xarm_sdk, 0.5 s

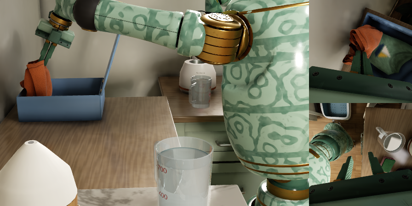R 372 -99 149, 0 0 -100, 91 -42 0, 40. L 686 360 165, 30 34 -89, -44 -78 -44, 4. Base. Camera -543 1049 460, 69 -66 -31, -69 -72 0
right.set_servo_cartesian([372.5, -99.1, 149.3, -179.8, -0.2, 65.4])
right.set_gripper_position(306)
left.set_servo_cartesian([686.1, 360.1, 164.6, -153.6, -4.9, -31.5])
left.set_gripper_position(27)
base.move(0.0, 0.0, 0.0)

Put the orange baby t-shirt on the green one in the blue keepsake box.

right.set_servo_cartesian([372.5, -99.2, 149.3, -179.8, -0.2, 65.4])
left.set_servo_cartesian([663.1, 338.0, 155.2, -155.1, -3.6, -33.6])
left.set_gripper_position(39)
